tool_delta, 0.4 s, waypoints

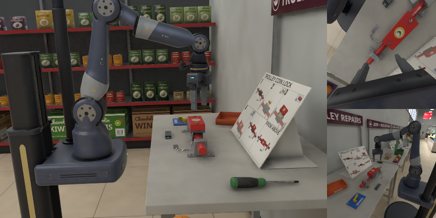R 124 249 1107, 0 100 0, 52 0 86, 78. Base. Camera 432, -1 23 97, 100 4 0

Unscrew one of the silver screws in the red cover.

R510517520499500591447 B500500500
